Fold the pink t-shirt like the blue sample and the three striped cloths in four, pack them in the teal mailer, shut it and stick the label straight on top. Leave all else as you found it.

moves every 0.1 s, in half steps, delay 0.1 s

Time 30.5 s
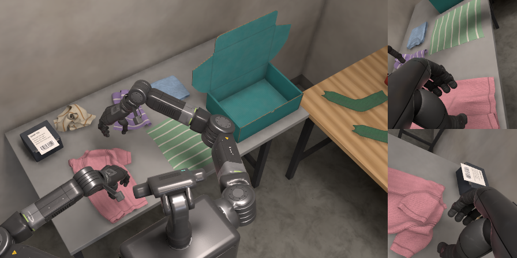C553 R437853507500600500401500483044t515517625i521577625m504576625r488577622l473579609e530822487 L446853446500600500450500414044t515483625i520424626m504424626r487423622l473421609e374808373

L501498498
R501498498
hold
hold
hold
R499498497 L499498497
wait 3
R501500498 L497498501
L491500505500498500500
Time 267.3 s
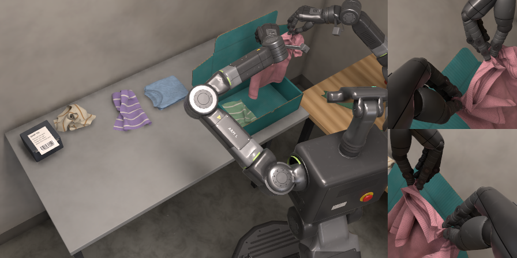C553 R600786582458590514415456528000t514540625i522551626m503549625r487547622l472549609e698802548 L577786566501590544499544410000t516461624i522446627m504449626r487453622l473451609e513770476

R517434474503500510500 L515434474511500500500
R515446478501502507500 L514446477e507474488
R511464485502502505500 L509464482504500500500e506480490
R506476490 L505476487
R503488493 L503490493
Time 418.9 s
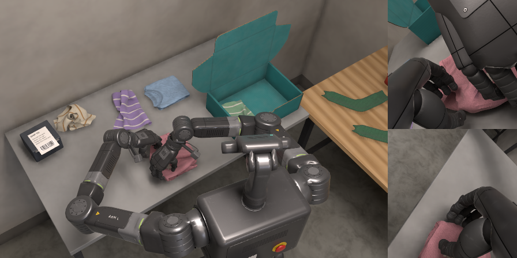C553 R486876479510599508419513443034t515522625i521571626m504571625r488571622l472573609e575832501 L469876502510599508421513440034t515478624i521429625m504429625r487428622l473426609e425832412

R506444500496504505500 L502444501495496507500
R510448502496504505500 L502448501496496505500
R514454502496506505500 L501454503497496503500
R524460505496512505500 L500462506498492504500
R532462511498518506500 L503464510498490504500
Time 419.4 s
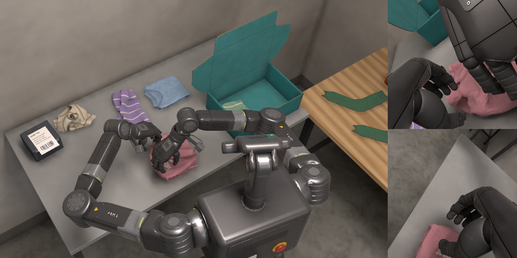C553 R489864480506600504415507448034t515522625i521571626m504571625r488571622l472573609e580828503 L469864504506600505424508436034t515478624i521428625m504429625r487428622l473426609e424826414

R543464516498522506500 L503468514499488502500
R554468520498528506500 L504470517497486501500
R564472524498534506500 L501474520499484502500
R571476527498536506500 L502476522499482502500
R575480528498538504500 L501480524499482502500
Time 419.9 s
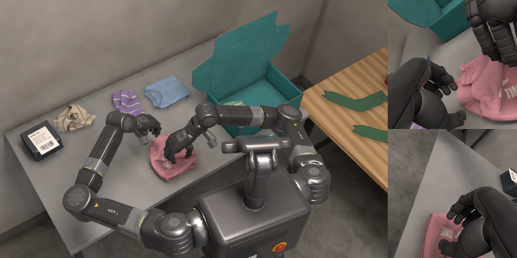C553 R503857486501600501404502472034t515522625i521571626m504571625r488571622l472573609e597827506 L469858508504600505433506426034t515478624i521428625m504429625r487428622l473426609e424822417

R576484531499540502500 L501486524500480500500
R569490526499536502500e579490498 L502490522500482500500
R558494522499530502500 L501494518500486500500
R541496515500522500500 L501496513500490500500
R526496511500514500500 L499498508500494500500
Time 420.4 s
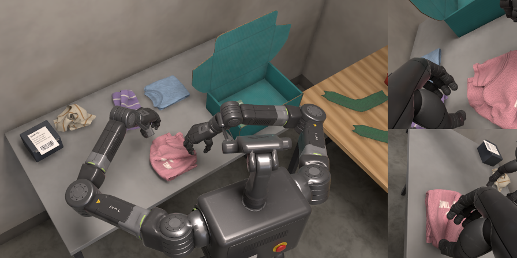C553 R517855491500600501400500498034t515522625i521571626m504571625r488571622l472573609e615826505 L469857513504600505442506418034t515478624i521428625m504429625r487428622l473426609e425821420

hold
R504498500
hold
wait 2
R504498500 L504498500500496500500
R506498500 L508498501500494500500e501492503
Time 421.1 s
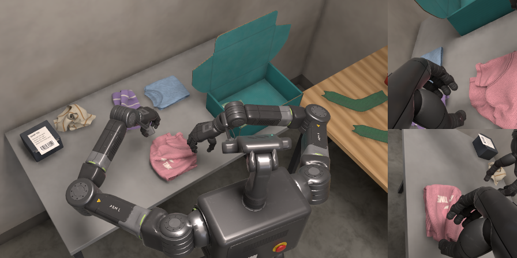C553 R518855492500600501400500499034t515522625i521571626m504571625r488571622l472573609e617826505 L469857514504600504444506417034t515478624i521428625m504429625r487428622l473426609e426821421

R512498503500502500500 L512498503499492502500
R516496504 L517496507499488502500
R523496507500504500500 L522500509499482502500
R526494511500504500500 L528500511500478500500
R530494512500504500500 L531504513500474500500
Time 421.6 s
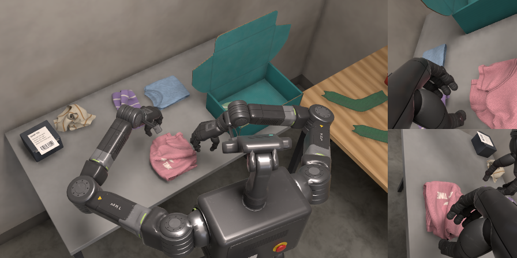C553 R522855493500600500400500502034t515522625i521571626m504571625r488571622l472573609e621825504 L473857516502600504454505411034t515478624i521428625m504429625r487428622l473426609e427820423

R531494513500504500500 L535506514500470500500
R533494514500504500500 L535508514497468501500
R535496514500504500500 L533508514497468501500
R533496514500504500500 L533510514497470501500
R533496514500504500500 L533512514500470500500
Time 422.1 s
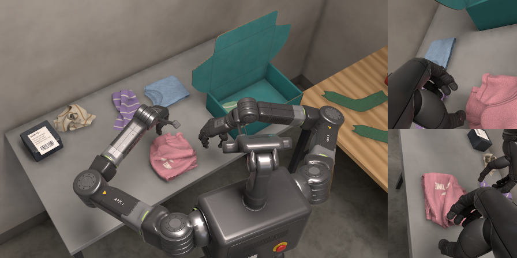C553 R530854497500600500400500505034t515522625i521571626m504571625r488571622l472573609e629824501 L481860519501600503478503402034t515478624i521428625m504429625r487428622l473426609e431821429

R531494513500504500500 L531514513500468500500
R531494513500504500500 L532514511500468500500
R531494515500504500500 L532516511497468501500e529504535
R532494517500506500500 L532518511497466501500
R534494518 L531520513500464500500
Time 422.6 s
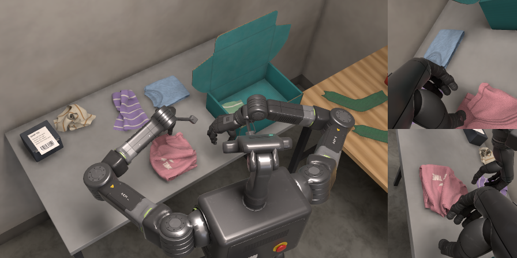C553 R538853501500600500400500509034t515522625i521571626m504571625r488571622l472573609e637822498 L488864523500600502505502400034t515478624i521428625m504429625r487428622l473426609e438823437

R536494519500504500500 L537524511500462500500
R536496519500504500500 L537528511498462499500
R532496517501504498500 L535530510498462499500
R528496516501504498500 L529536509498466499500
R523496512500504500500 L524538505500472500500
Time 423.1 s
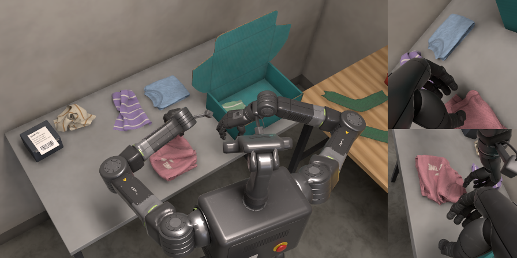C553 R547853506500600500401500512034t515522625i521571626m504571625r488571622l472573609e645821494 L498872526501600500538500408034t515478624i521428625m504429625r487428622l473426609e449828446

R516496509 L514536503500482500500
R509496504 L509534499500490500500e517512507
R504498502 L501536498
R503498499 L501536498
R501498498 L499536497
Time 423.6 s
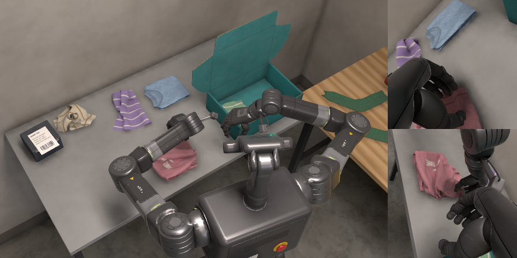C553 R549852507500600500401500513034t515522625i521571626m504571625r488571622l472573609e647820492 L499882526500600500544500410034t515478624i521428625m504429625r487428622l473426609e453832447

L499532497
L499526497
L499520497t500497500i500502500r500505500l500504500
L499514497t500492499i500504499m500502500l500505500
L499508497t501488498i500506499m500503500
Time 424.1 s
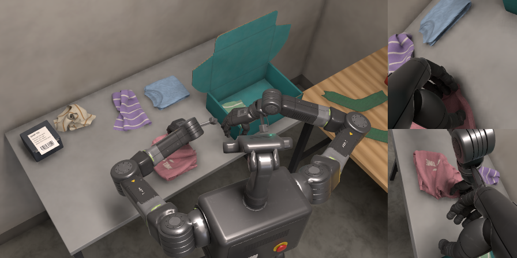C553 R549852507500600500401500513034t515522625i521571626m504571625r488571622l472573609e647820492 L499887526500600500544500410028t515473624i520431625m504430625r487433622l473430609e454835447

Lt501492498r500503500l500503500
L499502497t500498500m500502500r500503500l500503500
Lt500502501r500503500l500503500
Lt499503501i500500501
Lt500503501r500502500l500502500
hold
Lm500501500r500502500l500502500
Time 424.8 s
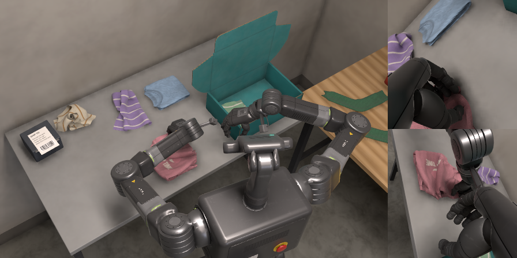C553 R549852507500600500401500513034t515522625i521571626m504571625r488571622l472573609e647820492 L499887527500600501544500410022t515471624i520435625m504433625r487438622l472435609e454835447

R497498497
hold
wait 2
Lt500498500i500501500m500501501
Lt501484495i500508498m500505499
Lt503469487i500517494m500510497r500501500l500501500
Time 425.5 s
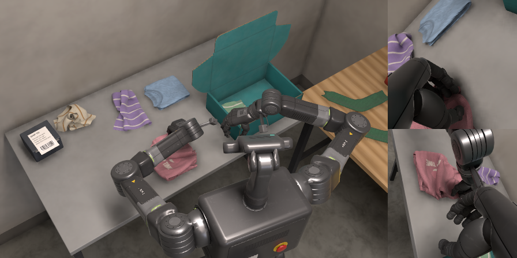C553 R548852507500600500401500513034t515522625i521571626m504571625r488571622l472573609e647820492 L499888526500600500544500410008t516461621i520440624m504437624r487439622l472437609e454835447

Lt505461479i500522491m500513495r500502500l500502500
Lt504471483r500502500l500502500
Li498520492m501508498r500503500l500503500
Lt505476485i496521491m501509497r500503500l500503500
Lm501510497r500503500l500503500
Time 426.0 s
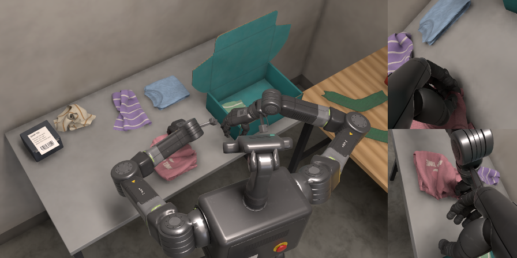C553 R549852507500600500401500513034t515522625i521571626m504571625r488571622l472573609e647820492 L499888526500600500544500410000t513451617i520441624m504441624r488443622l472441609e454835447

Lt507475485i499523490m500511496r500503500l500503500
hold
Li501524490m501512495r500502500l500502500
Lt509474484i501525489m502513495r500502500l500502500
Lr500502500
Lt509473483m501513494r500502500l500502500
Lt508472483i500526489
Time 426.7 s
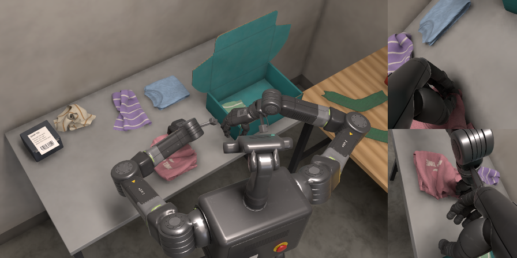C553 R548852507500600500401500513034t515522625i521571626m504571625r488571622l472573609e647820492 L499887526500600500544500410000t512451619i520442625m504442625r487447622l472446609e454835447

Li500526488
Lt508472482m501514494r500501500
Lt508472481m501515493r500502500l501501500
hold
Li498526487
hold
L499500497
L499494497500502500500
L499486497502504501500
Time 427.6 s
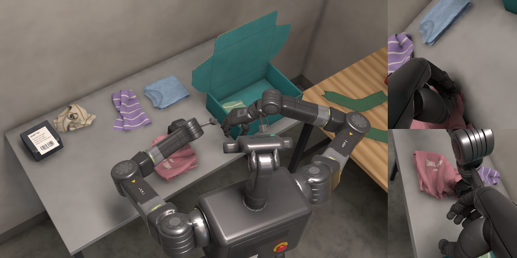C553 R548852507500600500401500513034t515522625i521571626m504571625r488571622l472573609e647820492 L499887526500600500544500410000t512450619i521442626m503442625r487449622l473447609e454835447

L496474498504506502500
L495464502506508502500
L494460504507510503500
L490462509507514503500e483476500
L484462513506516502500
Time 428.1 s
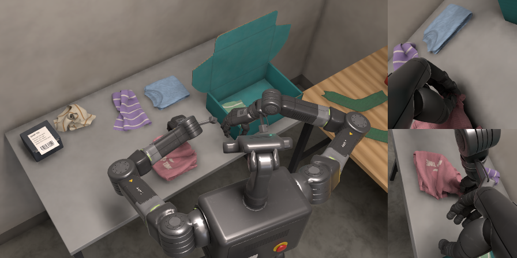C553 R548852507500600500401500513034t515522625i521571626m504571625r488571622l472573609e647820492 L498880528498600505537505407000t512450619i521442626m503442625r487449622l473447609e451832446

L483468515506516502500
L483472515506514502500
L487480512504510502500
L491486507503506499500
L497494503
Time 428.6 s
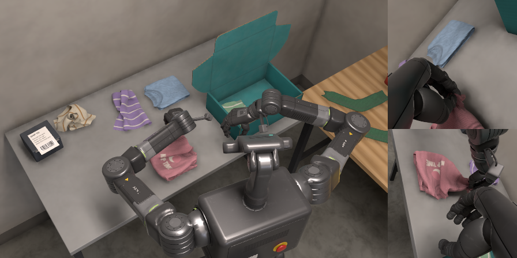C553 R548852507500600500401500513034t515522625i521571626m504571625r488571622l472573609e647820492 L495874532498600509527509404000t512450619i521442626m503442625r487449622l473447609e448828445

hold
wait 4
L497498497
L495498496
hold
hold
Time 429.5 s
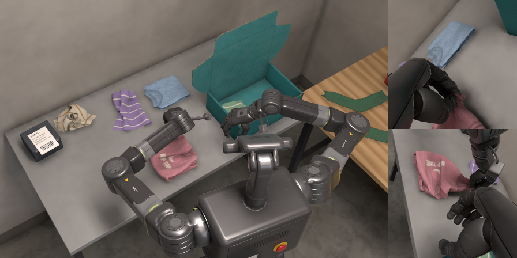C553 R548852507500600500401500513034t515522625i521571626m504571625r488571622l472573609e647820492 L494874532498600509527509404000t512450619i521442626m503442625r487449622l473447609e448828445

hold
R494500498t500496500i500504500m500504500r500504500l500505500 L497496501500504500500
R491502496500498500500 L494494504500508500500
R483504495500494500500 L487492512502512501500
R475508492500490500500 L480490518502516501500
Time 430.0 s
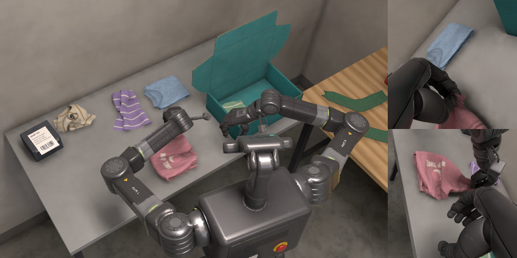C553 R546853507500600500401500511041t515519625i521575626m504575625r487575622l472578609e646821493 L493874534498600509521509403000t512450619i521442626m503442625r487449622l473447609e447828444

R465512490501488498500 L475488524502522501500
R459518490501486498500e461510521 L472488527502526501500
R454520490500484500500 L472490527502528501500
R453522489500484500500 L472492525503528499500
R455524488500486500500 L474494522504526500500
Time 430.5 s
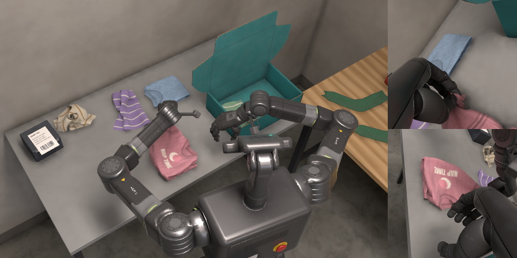C553 R536858505501600500400501499042t515518625i521575626m504575625r487575622l472578609e636824498 L487872541500599510499510401000t512450619i521442626m503442625r487449622l473447609e445825444

R456526486502486501500 L474498522504524500500
R458528487502486501500 L477500519504522500500
R458528487502486501500 L480502518503520499500
R460530488500488500500 L481504514503520499500
R461530489499488502500 L484506513503518499500
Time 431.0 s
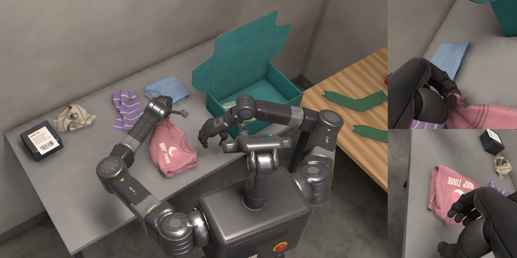C553 R526866503501600500401501487042t515518625i521575626m504575625r487575622l472578609e626829501 L482873546503599512481513403000t512450619i521442626m503442625r487449622l473447609e445825444

R467526491499490502500 L486506507504514500500
R475522492500492500500 L490504504503510499500
R483514493 L493502501502506501500e501496503
R491508494 L498502499
R495502496
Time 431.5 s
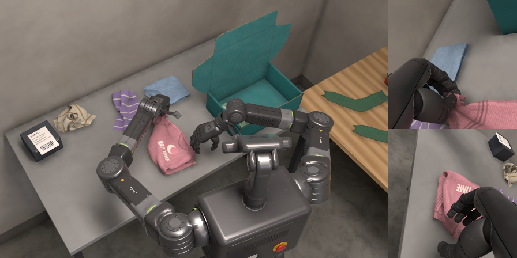C553 R521870502501600500402501483042t515518625i521575626m504575625r487575622l472578609e621832502 L480874547504599514475514404000t512450619i521442626m503442625r487449622l473447609e445825444

R499500497
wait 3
R498500499
R493504501501500503500
R487510505500500504500
R481516510500502504500
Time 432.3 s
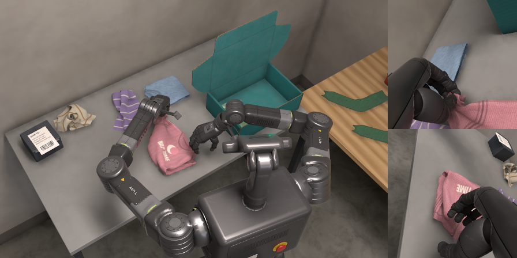C553 R520872502499600500401499483042t515518625i521575626m504575625r487575622l472578609e620833501 L480874547503599514475514404000t512450619i521442626m503442625r487449622l473447609e445825444

R476522512498504504500
R473526513500504506500
R474530511
R479530509500502504500 L501498498500502500500
R485530505
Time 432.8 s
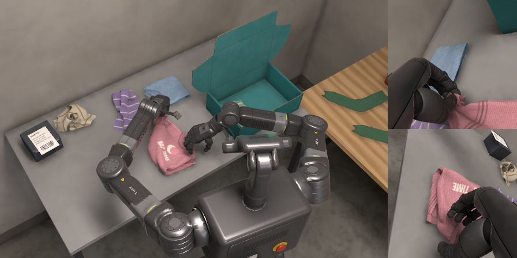C553 R514878506495600499401495485042t515518625i521575626m504575625r487575622l472578609e616837501 L480874547503599514475514404000t513450619i521442626m503442625r487449622l473447609e445825444

R490530503
R496530500
R496528500
R498522499
R498518499e496502498
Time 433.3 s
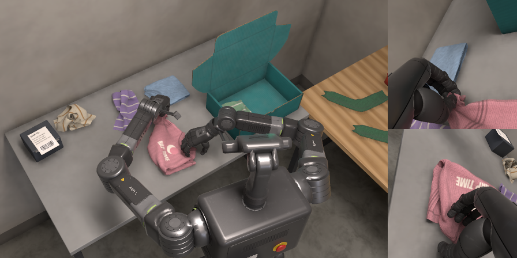C553 R512886506495600499401495485042t515518625i521575626m504575625r487575622l472578609e614841499 L480874547504599514475514404000t513450619i521442626m503442625r487449622l473447609e445825444

R500512500
R500506500
R501506498
hold
hold
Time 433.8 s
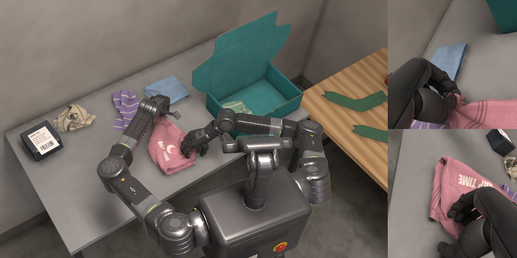C553 R512887507494600499401494485041t515518625i521575625m504575625r487575622l472578609e614840499 L480874547504599514475514404000t513450619i521442626m503442625r487449622l473447609e445825444

Rt500507500i500495500m500496500r500495500l500495500
hold
Ri500495500m500496500r500495500l500495500
Rt500505500i500495500m500496500r500495500l500495500
R503504497t500505500i500495500m500496500r500495500l500495500
Rt500505500i500495500m500496500r500495500l500495500
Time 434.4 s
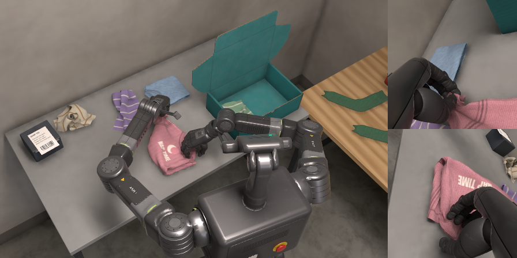C553 R511887507494600499401494486025t515528625i521569626m504568625r487566622l472569609e614841499 L480874547504599514475514404000t513450619i521442626m503442625r487449622l473447609e445825444

Rt500505500i500494500m500496500r500495500l500495500
Rt500505500i500494500m500496500r500495500l500495500
Rt500505500i500494500m500495500r500495500l500494500
Rt500505499i500493499m500495500r500495500l500494500
Rt500505499i500493499m500495500r500495500l500494500
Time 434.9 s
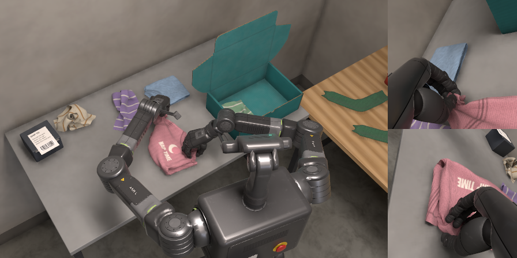C553 R511887507494600499401494486011t515535624i521561625m504561625r487559622l472560609e614841499 L480874547504599514475514404000t513450619i521442626m503442625r487449622l473447609e445825444

Rt500504500i500494500m500495500r500495500l500494500
Ri500495500m500495500r500495500l500494500
Rt500504500i500494500m500495500r500494500l500494500
Rt500505500i500493500m500495500r500494500l501494500
Rt500506500i500496500m500495500r500494500
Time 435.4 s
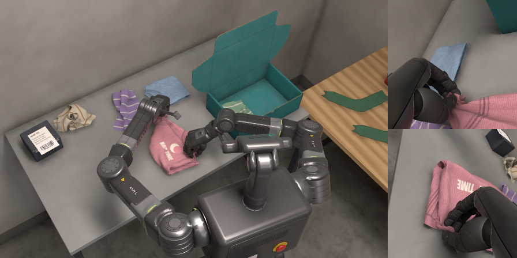C553 R511887507494600500401494486003t515538625i521556627m504555626r487551622l472552610e614840499 L480874547504599514475514404000t513450619i521442626m503442625r487449622l473447609e445825444

Rt500507500i500499499m500494500
Rt500508499m500494499
Rt500505498i500496499m500497499
Rt502522491i499485495m501494496
Rt504538480i498476490m501489493
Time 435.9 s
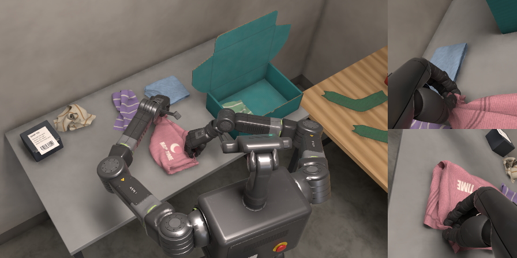C553 R511887507494600500401494486000t515541625i522555626m504552626r487547622l473549609e614840499 L480874547504599514475514404000t513450619i521442626m503442625r487449622l473447609e445825444

Rt507548469i497471485m501485491
Rt507546470
Rm501486492
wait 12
R503502497 L499496497
R504498495 L499494497
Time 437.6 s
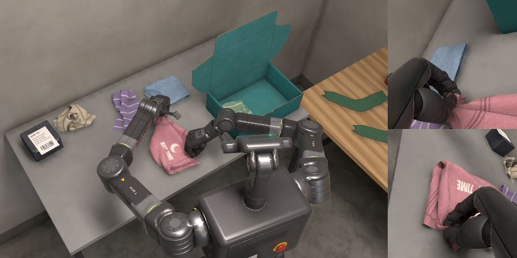C553 R512887507494600500401494486000t515542625i522555626m505552626r487547622l473549609e614840499 L480874547504599514475514404000t513450619i521442626m503442625r487449622l473447609e445825444

R502486494499496497500 L499492497500502500500
R502474496501494498500 L498490495500504500500
R498460495500492500500 L497486492500508500500
R497452492500492500500 L495482491500510500500
R491444490501492498500 L490476492500512500500
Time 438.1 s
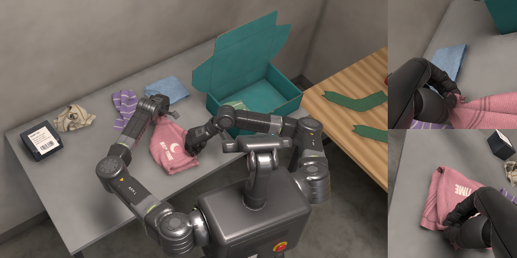C553 R511880506495600499402495481000t515542625i522555626m505552626r487547622l473549609e613838501 L479872546504599513470514405000t513450619i521442626m503442625r487449622l473447609e444824443

R488444487502490496500 L487474490498512499500
R483444482502490496500 L486470488497514501500
R479448476500490496500 L484468487496516500500
R476450475500490494500 L482466486497516501500
R473452476502490494500 L480468485497516501500
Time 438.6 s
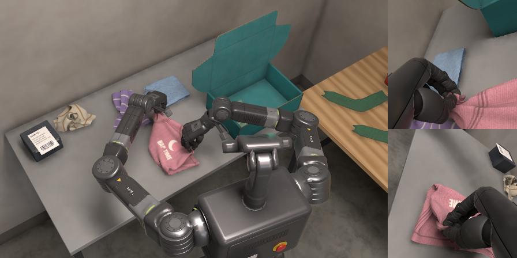C553 R507868502499600499404499473000t515542625i522555626m505552626r487547622l473549609e606832504 L475865544505599511459512409000t513450619i521442626m503442625r487449622l473447609e442821442

R471454475502490494500 L477470482497516501500
R470458473502490496500 L475472481497516501500
R470460473502492496500 L473472480500514500500
R468460472502492496500 L472472480500514500500
R466462471502492496500e450470506 L470472477500514500500
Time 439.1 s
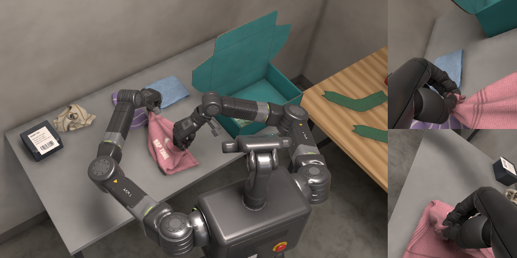C553 R499857495503600501406503465000t515542625i522555626m505552626r487547622l473549609e596826506 L468858539506599509447511416000t513450619i521442626m503442625r487449622l473447609e439819440

R465468470502492496500 L470476477500512500500
R469474475502494496500 L472480480500510500500
R476480479501496498500 L478482485500508500500
R484486487 L486488488500506500500
R491490490500498500500 L492492493500504500500
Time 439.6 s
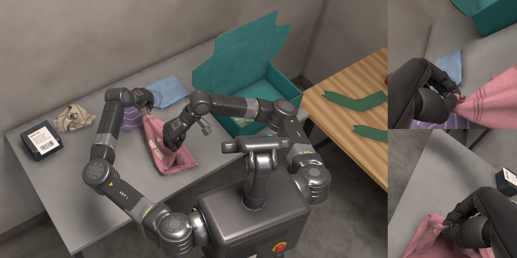C553 R492852491505600502408505461000t515542625i522555626m505552626r487547622l473549609e586821506 L462855536507599509441511420000t513450619i521442626m503442625r487449622l473447609e436818437

L498496495
Le499492502
hold
hold
hold
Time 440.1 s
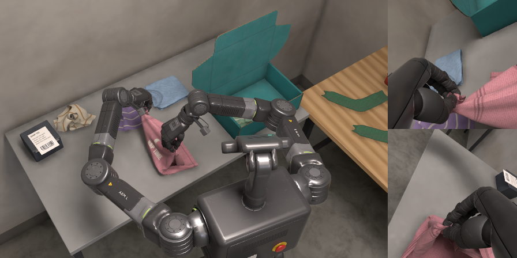C553 R492852490505600502408505461000t515542625i522555626m505552626r487547622l473549609e585821506 L462854535507599509441511420000t513450619i521442626m503442625r487449622l473447609e436817437

hold
hold
R504498500 L504498500
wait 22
B500501500
B499510503
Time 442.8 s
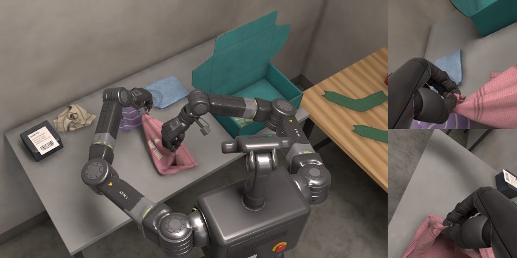C553 R492852491505600502408505461000t515542625i522555626m505552626r487547622l473549609e586821506 L462854535507599509441511420000t513450619i521442626m503442625r487449622l473447609e436817437

B498524508
B497536512
L489498491 B497540513
B497535511
B498522507
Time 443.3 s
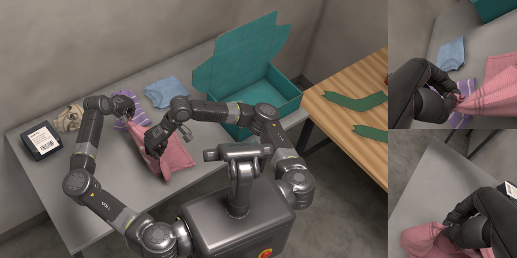C553 R471852479506600503410506457000t515542625i522555626m505552626r487547622l473549609e567821500 L439855522507599509444512418000t513450619i521442626m503442625r487449622l473447609e419817424

hold
hold
hold
hold
hold
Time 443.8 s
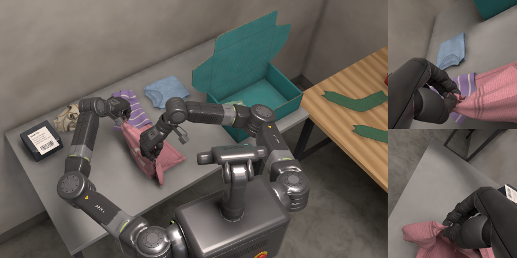C553 R473852480505600502410505457000t515542625i522555626m505552626r487547622l473549609e565821499 L441854523506599509444511418000t513450619i521442626m503442625r487449622l473447609e418817424

hold
hold
R506498500
hold
hold
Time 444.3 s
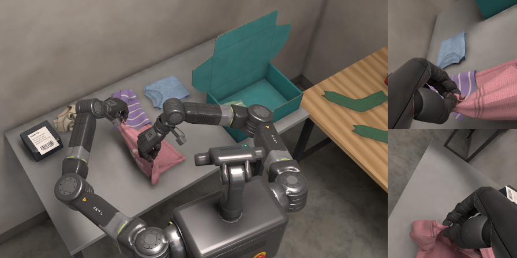C553 R472852479505600502410505457000t515542625i522555626m505552626r487547622l473549609e565821499 L440854523506599509444511418000t513450619i521442626m503442625r487449622l473447609e418817423

hold
R498498495 L500498496
R494500493503502499500 L497498492501498498500
R488500487503506497500 L492500488500494496500
R480502481506508496500 L486504481500490496500
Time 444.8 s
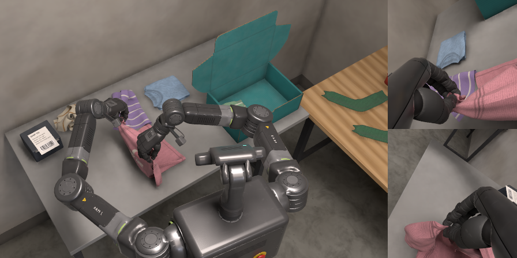C553 R471852478506600503409507458000t515542625i522555626m505552626r487547622l473549609e563821499 L439855522507599509446512417000t513450619i521442626m503442625r487449622l473447609e417818422

R472504473507510494500 L480508475499486493500
R467510469507510494500 L477510471499484491500
R463512468507512494500 L473510472499484491500
R462516467507512494500 L473512472499482493500
R463516470509512493500 L474514474499482493500
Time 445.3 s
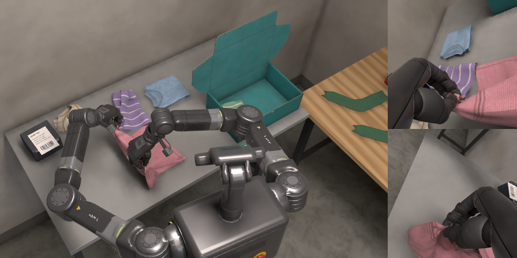C553 R462855472512599508406514467000t515542625i522555626m505552626r487547622l473549609e553819496 L433858516513599509458514410000t513450619i521442626m503442625r487449622l473447609e412820413

R465518470509510495500 L476516475499480493500
R466522473509510495500 L477520478499482493500
R468526474506508496500 L476522479498480495500
R468530474506508496500e457486478 L477524482498480495500
R469534475506508496500e459478479 L477526482500480496500
